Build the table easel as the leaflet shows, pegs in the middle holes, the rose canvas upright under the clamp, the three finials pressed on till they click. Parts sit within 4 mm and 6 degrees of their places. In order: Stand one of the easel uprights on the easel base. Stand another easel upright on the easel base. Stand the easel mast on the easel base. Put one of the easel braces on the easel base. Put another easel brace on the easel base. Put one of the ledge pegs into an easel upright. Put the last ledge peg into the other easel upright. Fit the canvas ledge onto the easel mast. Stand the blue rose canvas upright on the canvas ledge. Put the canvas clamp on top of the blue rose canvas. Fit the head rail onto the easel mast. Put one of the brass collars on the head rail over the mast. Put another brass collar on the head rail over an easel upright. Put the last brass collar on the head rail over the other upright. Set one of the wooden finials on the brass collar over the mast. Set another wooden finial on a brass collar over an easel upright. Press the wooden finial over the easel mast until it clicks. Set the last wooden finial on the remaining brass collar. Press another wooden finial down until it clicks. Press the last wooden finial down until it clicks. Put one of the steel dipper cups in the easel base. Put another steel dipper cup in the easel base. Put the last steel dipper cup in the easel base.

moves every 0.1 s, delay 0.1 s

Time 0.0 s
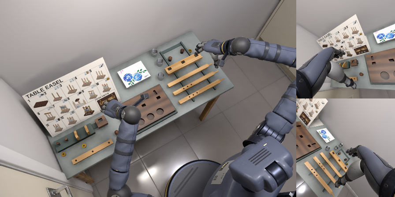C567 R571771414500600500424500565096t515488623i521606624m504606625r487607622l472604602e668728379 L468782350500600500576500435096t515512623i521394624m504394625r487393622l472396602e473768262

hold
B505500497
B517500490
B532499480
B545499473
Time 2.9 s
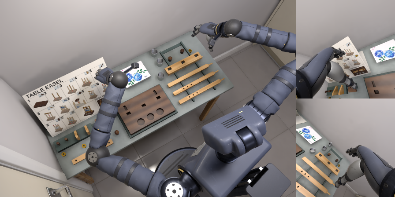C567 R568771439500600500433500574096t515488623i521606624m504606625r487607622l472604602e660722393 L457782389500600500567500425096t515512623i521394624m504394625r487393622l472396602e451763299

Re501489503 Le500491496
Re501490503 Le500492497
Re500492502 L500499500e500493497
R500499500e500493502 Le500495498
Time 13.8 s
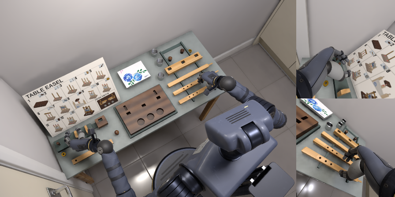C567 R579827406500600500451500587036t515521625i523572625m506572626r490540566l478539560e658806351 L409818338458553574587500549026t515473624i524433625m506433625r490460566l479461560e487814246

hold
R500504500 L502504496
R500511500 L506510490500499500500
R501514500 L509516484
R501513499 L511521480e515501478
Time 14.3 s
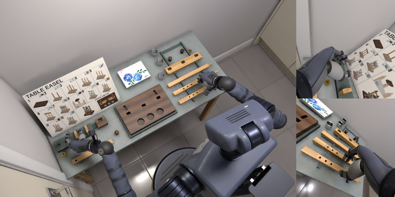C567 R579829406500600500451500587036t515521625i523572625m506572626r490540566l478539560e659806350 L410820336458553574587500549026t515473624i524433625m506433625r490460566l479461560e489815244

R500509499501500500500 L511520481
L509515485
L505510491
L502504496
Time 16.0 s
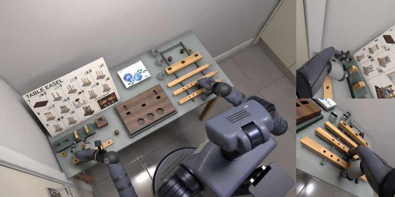C567 R579844406500600501451500587036t515521625i523572625m506572626r490540566l478539560e659807342 L415829327458553574587500550026t515473624i524433625m506433625r490460566l479461560e496815235

Rt500506500i500496500m500494500
hold
Rt500505500i500496500m500494500
Rt500505500i500496500m500494500
Rt500505500i500496500m500494500
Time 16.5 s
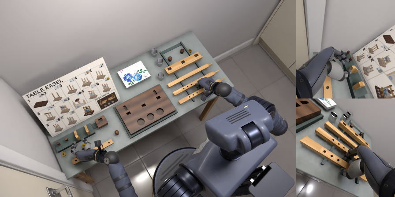C567 R579844406500600501451500587025t515527625i523568625m506566626r490540566l478539560e659807342 L415829327458553574587500550026t515473624i524433625m506433625r490460566l479461560e496815235

Rt500505500i500496500m500494500
Rt500500499i500495500m500500499
Ri500495500
Rt500504499i500500499m500496499
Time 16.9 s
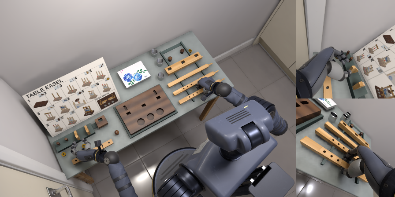C567 R579844406500600501451500587020t515529625i524564625m506563627r490540566l478539560e659807342 L415829327458553574587500550026t515473624i524433625m506433625r490460566l479461560e496815235

Rt501514497i500498499m500492498r500501499l501500498
Rt502522494i499494498m500489496r500500497
Rt502525492i499491497m499488495l501500497
Rt502523492i498490497m499487494r500500497
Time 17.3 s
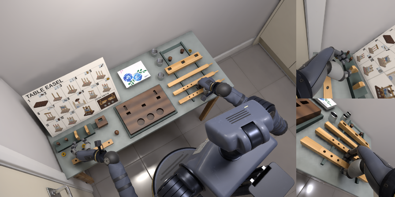C567 R579844406500600501451500587017t515530625i524563625m507562626r490540564l479539559e659807342 L415829327458553574587500550026t515473624i524433625m506433625r490460566l479461560e496815235

Rr500500497l501500497
Rr500500497
Ri499491497r500500497l500501498
Rr500501497l500500498
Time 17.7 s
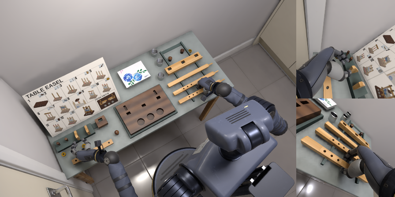C567 R579844406500600501451500587017t515531625i523563625m507562626r490540561l479539555e659807342 L415829327458553574587500550026t515473624i524433625m506433625r490460566l479461560e496815235

R500494501
R499484501r500501498l500501498
R491477503503498500500
R478474506507496499500
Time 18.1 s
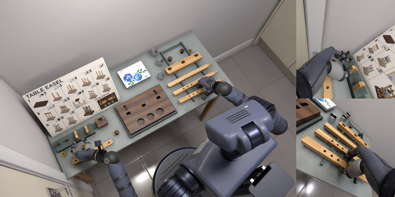C567 R579842406500600501451500587017t516531625i523563625m507562626r490540558l479539553e659807344 L415829327458553574587500550026t515473624i524433625m506433625r490460566l479461560e496815235

R468474507510493498500r499501499l500501499
R462476507513491498500
R462479505515490498500
R464481502515490498500m499487494r500502499l500501499
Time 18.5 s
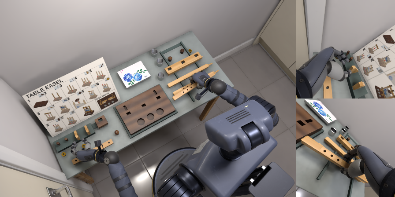C567 R566829410502599516442488581017t516531625i523563625m507562626r490542557l478541552e650812354 L415829327458553573587500550026t515473624i524433625m506433625r490460566l479461560e496815235

R467483499514489497500
R468484497514489497500
R469485496515489497500
R471486494514489497500
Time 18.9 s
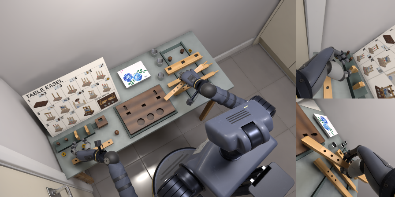C567 R551821411502593538429475566017t516531625i523563625m506562626r490543556l478542551e639815361 L415829327458553573587500550026t515473624i524433625m506433625r490460566l479461560e496815235

R472487492514489497500
R473487490514489497500
R473488489514488497500
R474488488514488497500
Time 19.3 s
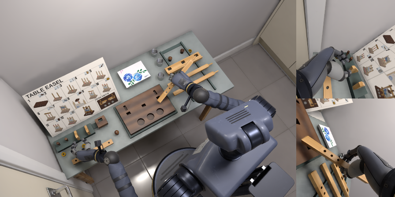C567 R538815408499582557418466547017t516531625i523563625m506562626r490543556l478542551e631816365 L415829327458553574587500550026t515473624i524433625m506433625r490460566l479461560e496815235

R475489487514489496500
R475489486513489496500e486499510
R475490485513489496500
R475490484514489496500
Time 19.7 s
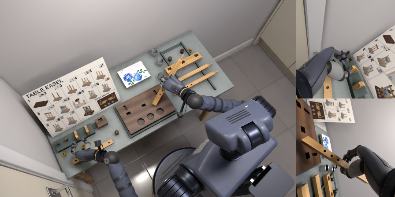C567 R528810404493570571411464527017t516531625i523563625m506562626r490543556l478542551e625817368 L415829327458553574587500550026t515473624i524433625m506433625r490460566l479461560e496815235

R475491483514489496500
R475491482514488496500
R475491481514489496500
R475492481514489496500t501522492
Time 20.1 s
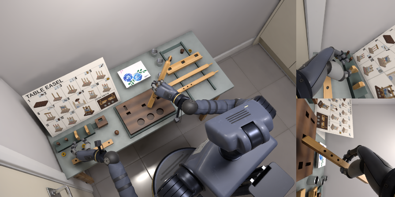C567 R514805396483552584405468501017t516531625i523563625m506562626r490543556l478542551e618817371 L415829327458553574587500550026t515473624i524433625m506433625r490460566l479461560e496815235

R474492480514489496500
R473493479514489496500
R472494478514489496500e479497508
R472495478514490496500e478496508
